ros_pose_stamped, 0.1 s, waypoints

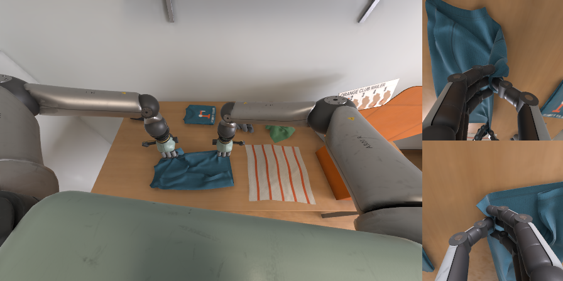R 492 -7 879, 6 1 -100, -99 -14 -6, 0, tips 0 -7 146, 23 -1 145, 0 10 149, -23 -1 145. L 429 248 938, 7 1 -100, 97 24 7, 0, tips 0 7 143, 23 -5 145, 0 -11 146, -23 -5 145. Base. Head 7 57. Camera 125 11 1564, 53 7 -84, 13 -99 0
right_pose: {position: {x: 0.4920, y: -0.0068, z: 0.8787}, orientation: {x: -0.754, y: 0.657, z: -0.020, w: 0.022}}
right_gripper: {position: 0.0000}
right_thumb: {thumb_x: 0.0000, thumb_y: -0.0075, thumb_z: 0.1457}
right_index: {index_x: 0.0230, index_y: -0.0009, index_z: 0.1448}
right_middle: {middle_x: 0.0000, middle_y: 0.0101, middle_z: 0.1489}
right_ring: {ring_x: -0.0230, ring_y: -0.0005, ring_z: 0.1454}
left_pose: {position: {x: 0.4288, y: 0.2477, z: 0.9379}, orientation: {x: 0.617, y: 0.786, z: 0.026, w: 0.026}}
left_gripper: {position: 0.0003}
left_thumb: {thumb_x: 0.0000, thumb_y: 0.0073, thumb_z: 0.1434}
left_index: {index_x: 0.0230, index_y: -0.0054, index_z: 0.1451}
left_middle: {middle_x: 0.0000, middle_y: -0.0107, middle_z: 0.1464}
left_ring: {ring_x: -0.0230, ring_y: -0.0051, ring_z: 0.1447}
base: {forward: 0.0000, left: 0.0000, turn_left: 0.000}
head: {pan: 0.129, tilt: 0.999}

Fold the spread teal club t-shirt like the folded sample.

right_pose: {position: {x: 0.4830, y: -0.0085, z: 0.8829}, orientation: {x: -0.753, y: 0.656, z: -0.036, w: 0.040}}
right_gripper: {position: 0.0002}
right_thumb: {thumb_x: 0.0000, thumb_y: 0.0031, thumb_z: 0.1412}
right_index: {index_x: 0.0230, index_y: -0.0013, index_z: 0.1446}
right_middle: {middle_x: 0.0000, middle_y: -0.0015, middle_z: 0.1445}
right_ring: {ring_x: -0.0230, ring_y: -0.0008, ring_z: 0.1452}
left_pose: {position: {x: 0.4197, y: 0.2463, z: 0.9315}, orientation: {x: 0.594, y: 0.802, z: 0.037, w: 0.040}}
left_gripper: {position: 0.0004}
left_thumb: {thumb_x: 0.0000, thumb_y: 0.0026, thumb_z: 0.1415}
left_index: {index_x: 0.0230, index_y: -0.0051, index_z: 0.1450}
left_middle: {middle_x: 0.0000, middle_y: -0.0058, middle_z: 0.1447}
left_ring: {ring_x: -0.0230, ring_y: -0.0055, ring_z: 0.1453}
head: {pan: 0.130, tilt: 0.998}
